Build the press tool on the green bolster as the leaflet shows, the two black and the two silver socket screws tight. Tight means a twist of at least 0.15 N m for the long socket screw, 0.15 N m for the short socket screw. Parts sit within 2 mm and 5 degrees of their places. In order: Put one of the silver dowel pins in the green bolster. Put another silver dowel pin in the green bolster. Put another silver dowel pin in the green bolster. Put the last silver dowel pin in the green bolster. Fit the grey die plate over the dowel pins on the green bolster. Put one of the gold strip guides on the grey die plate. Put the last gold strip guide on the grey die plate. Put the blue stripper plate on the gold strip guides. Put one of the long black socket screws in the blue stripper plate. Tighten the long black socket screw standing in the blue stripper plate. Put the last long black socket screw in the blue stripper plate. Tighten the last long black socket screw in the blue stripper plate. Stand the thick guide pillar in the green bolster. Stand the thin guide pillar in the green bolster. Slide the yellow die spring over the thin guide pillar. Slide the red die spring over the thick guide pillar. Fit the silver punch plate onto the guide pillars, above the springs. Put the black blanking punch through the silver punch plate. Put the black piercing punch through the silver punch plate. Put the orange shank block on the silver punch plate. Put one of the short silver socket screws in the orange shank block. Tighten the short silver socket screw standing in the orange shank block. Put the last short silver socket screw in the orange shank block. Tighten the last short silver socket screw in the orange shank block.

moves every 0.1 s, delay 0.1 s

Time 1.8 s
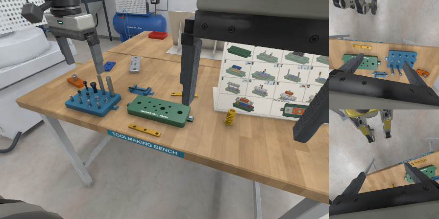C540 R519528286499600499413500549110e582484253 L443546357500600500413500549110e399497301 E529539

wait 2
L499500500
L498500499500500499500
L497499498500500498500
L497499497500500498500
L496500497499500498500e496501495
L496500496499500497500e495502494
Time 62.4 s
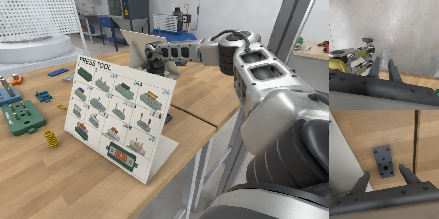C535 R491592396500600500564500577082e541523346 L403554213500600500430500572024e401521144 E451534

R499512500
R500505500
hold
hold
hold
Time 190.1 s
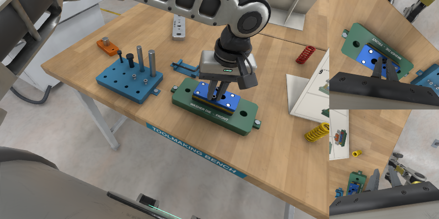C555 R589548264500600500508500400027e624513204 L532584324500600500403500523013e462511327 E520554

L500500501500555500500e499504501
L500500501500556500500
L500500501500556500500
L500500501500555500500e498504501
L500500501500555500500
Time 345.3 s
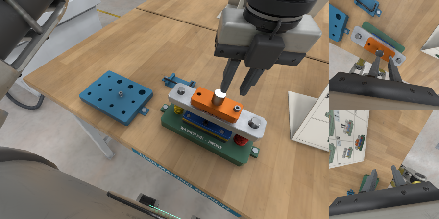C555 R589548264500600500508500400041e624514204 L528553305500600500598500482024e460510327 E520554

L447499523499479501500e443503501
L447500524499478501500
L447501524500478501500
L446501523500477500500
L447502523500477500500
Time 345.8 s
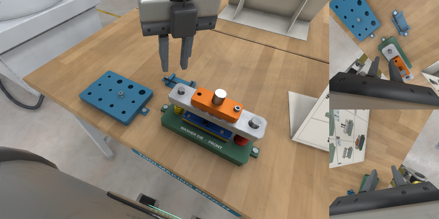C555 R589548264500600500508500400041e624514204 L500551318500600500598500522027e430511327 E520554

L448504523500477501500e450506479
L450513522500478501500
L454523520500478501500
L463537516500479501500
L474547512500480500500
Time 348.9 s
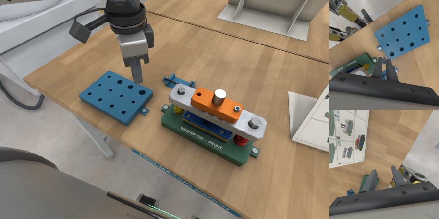C555 R589548264500600500508500400041e624514204 L483568326500600500462500593013e412519321 E520554

L533482487500454500500
L533482488500454499500
L533482488500454499500
L534482487500454499500
L536481486500454500500e537477501
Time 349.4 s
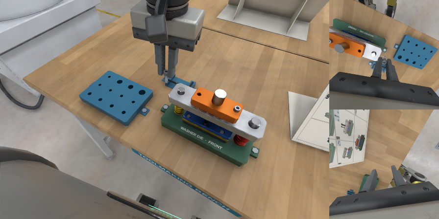C555 R589548264500600500508500400041e624514204 L501558319500600500405500531013e430511327 E520554

L536483486499455500500
L529497489500463499500
L519513493500472499500
L509520497500483500500
L503519499500493500500
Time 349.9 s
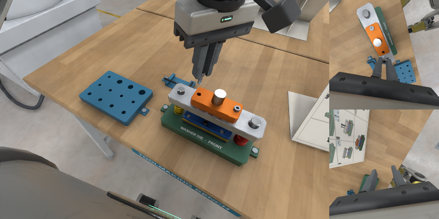C555 R589548264500600500508500400041e624514204 L517554313500600500409500459013e447503327 E520554

L501511499
hold
hold
hold
L499500501
hold
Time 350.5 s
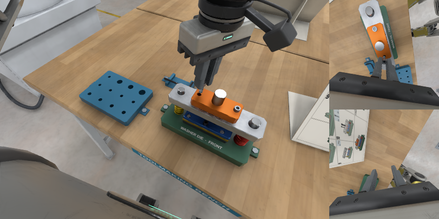C555 R589548264500600500508500400041e624514204 L518559313500600500411500454013e448505327 E520554

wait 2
L500501500
L500502500
L500503500
L500504500
L500505500
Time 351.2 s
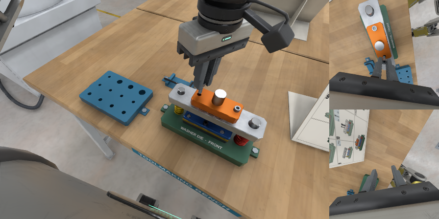C555 R589548264500600500508500400041e624514204 L518560313500600500411500454013e448506328 E520554

L500506499
L500506499
L500506500
L500505500
L500505500
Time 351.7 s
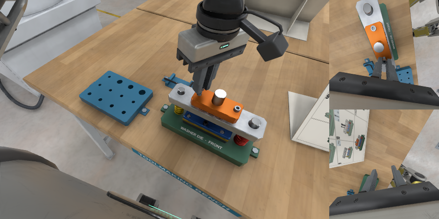C555 R589548264500600500508500400041e624514204 L518563313500600500411500454013e448507328 E520554

L500505500500500499500
L500505500
L500504500
L500502500
hold
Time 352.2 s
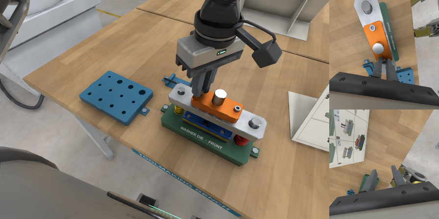C555 R589548264500600500508500400041e624514204 L518566313500600500411500454013e447509328 E520554

L500500500
hold
L500500500500512500500
L500500500500534500500
L500500500500548500500
L500500500500552500500
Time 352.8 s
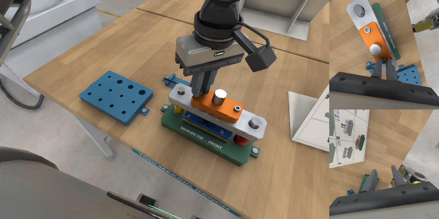C555 R589548264500600500508500400041e624514204 L518566313500600500403500476013e447510329 E520554

L500500500500553500500e500505501
L500500500501554500500
L500500500501554500500
L500500500500554501500
L500500500500553501500e502501500
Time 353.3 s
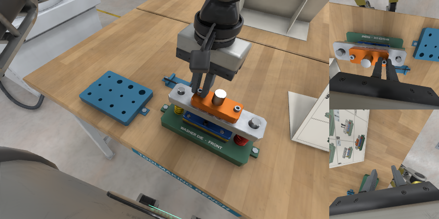C555 R589548264500600500508500400041e624514204 L518566313500600500427500568013e448514329 E520554

L500500500501553500500
L500500500501554500500
L500500500500554500500
L500500500500554500500
L500500500501553500500e500502500
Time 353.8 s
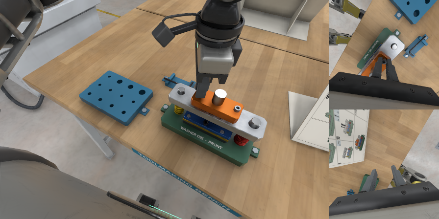C555 R589548264500600500508500400041e624514204 L518566313500600500529500596013e448517330 E520554

L500500500501553500500
L500500500500554500500
L500500501500554500500
L500500501501554500500e500501500
L500500501501553500500
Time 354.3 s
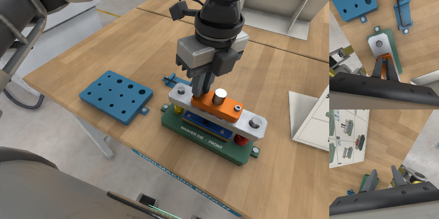C555 R589547264500600500508500400041e624514204 L518566313500600500593500536013e448519330 E520554

L500500500500553500500
L500500500500554500500
L500500500501554500500
L500500500501554500500e500501500
L500500500500554500500
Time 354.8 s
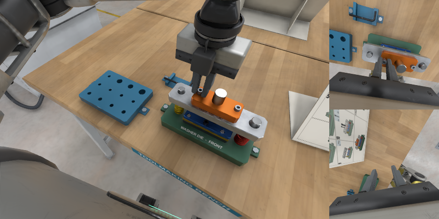C555 R589547264500600500508500400041e624514204 L518566313500600501580500440013e449521330 E520554

L500500500500553500500
L500500500500553500500
L500500500500536500500
L500500500500504500500
L500500500500476500510e499496500
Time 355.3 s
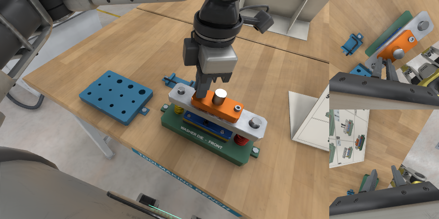C555 R589547264500600500508500400041e624514204 L518566313501600500502500400013e449522330 E520554

L500500500500457500509
L500500500499449500500
L500500500499447500500e498496500
L500500500500446500500
L500500500500446500500
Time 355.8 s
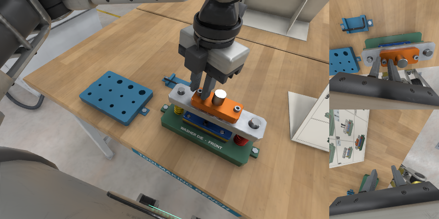C555 R589548264500600500508500400041e624514204 L518566313501600500576500435022e448521330 E520554

L500500500500447500500
L500500500500447500500e499495500
L500500500500447500500
L500499500499447500500
L500500500499447500500e501494499
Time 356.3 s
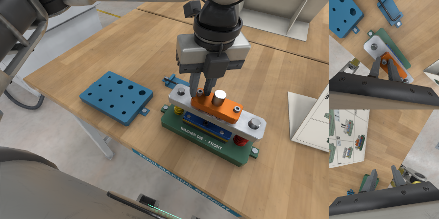C555 R589548264500600500508500400041e624514204 L518567313500600501598499520022e448519330 E520554

L500500500500446500500
L500500500500446500500
L500499500499447500500
L500500500499447500500
L500500500500446500500e500493499
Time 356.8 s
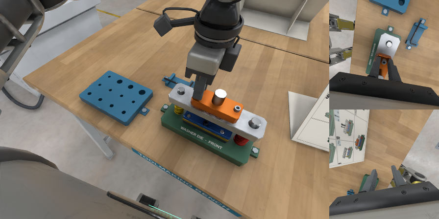C555 R589548264500600500508500400041e624514204 L518566313500600500536500593022e448517330 E520554

L500500500500446500500
L500499500500447500500
L500500500499447500500
L500500500499447500500e499493499
L500500500500446500500
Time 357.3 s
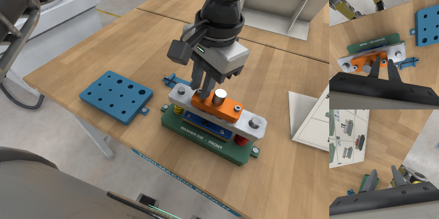C555 R589547264500600500508500400041e624514204 L518566313500600500440500580022e448514329 E520554

L500500500500446500500
L500500500500447500500
L500499500500447500500e498493499
L501500500500447500500
L500500500500447500500
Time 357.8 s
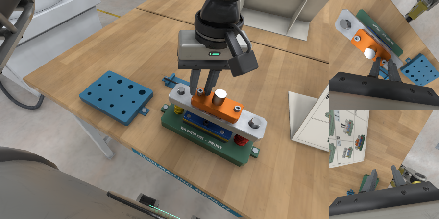C555 R589548264500600500508500400041e624514204 L518566313500600500400500492022e448511329 E520554

L500500500500446499500e498491498
L500500500500446499500
L500500500499459500500
L500500500499480500500
L500500500
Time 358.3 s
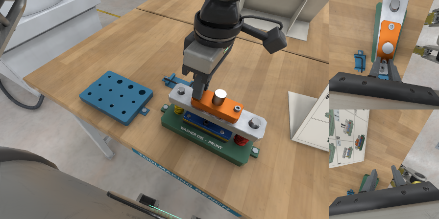C555 R589548264500600500508500400041e624514204 L518566313500600500448500415022e447507328 E520554

hold
hold
L500500500500524500479
L500500500501547500500
L500500500501554499500e500506501
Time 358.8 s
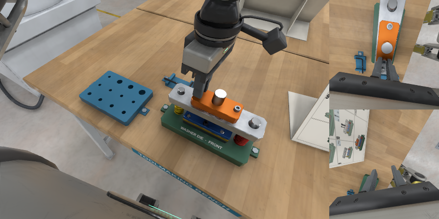C555 R589548264500600500508500400041e624514204 L518566313500600500432500427012e447508328 E520554

L500500500500555499500
L500500500500556500500
L500500500501555500500
L500500500501555499500e500505501
L500500500500555499500
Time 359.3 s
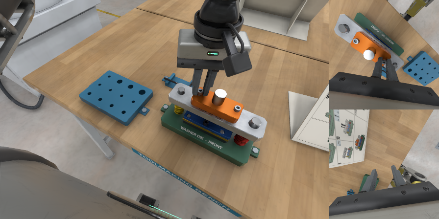C555 R589547264500600500508500400041e624514204 L518566313501600500402501521012e447512329 E520554

L500500500500555500500
L500500500501555500500e500505501
L500500500501556499500
L500500500501556500500
L500500500500555500500e501502500
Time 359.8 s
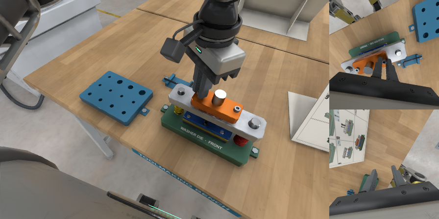C555 R589548264500600500508500400041e624514204 L518566313501600499469501595012e447515329 E520554

L500500500500555500500
L500500500501555499500
L500500500501555499500
L500500500501555500500
L500500500501556500500
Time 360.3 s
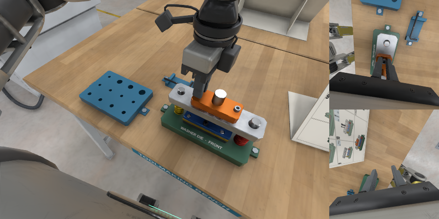C555 R589548264500600500508500400041e624514204 L518566313501600499566500575012e448518330 E520554

L500500500500556500500e502502500
L500500500500555499500
L500500500500555499500
L500500500501555499500
L500500500501555500500e501500500
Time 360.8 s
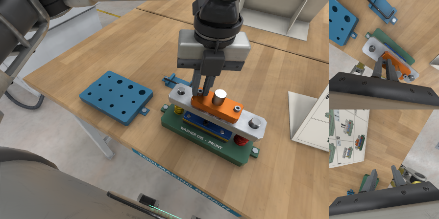C555 R589548264500600500508500400041e624514204 L518566313500600499598500481012e448520330 E520554

L500500500501555500500
L500500500500556500500
L500500500500556499500
L500500500500555499500
L500500500501549500500e501501500
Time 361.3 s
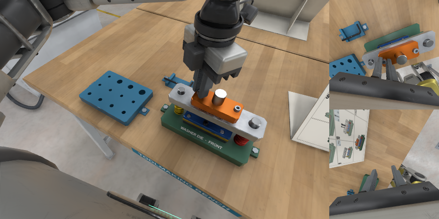C555 R589548264500600500508500400041e624514204 L518566313500600499532499405012e449522330 E520554

L500500500500521500500
L500500500500489500510
L500500500500465500509
L500500500500452500500
L500500500499447500500e498496500
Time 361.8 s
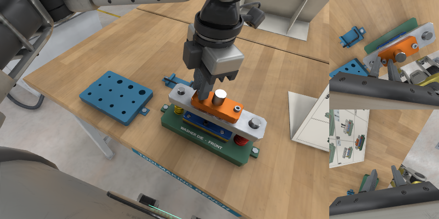C555 R589548264500600500508500400041e624514204 L518566313500600500536500407021e449523330 E520554

L500500500499447500500
L500500500500447501500
L500500500500446501500e499496500
L500500500499446500500
L500500500499447500500
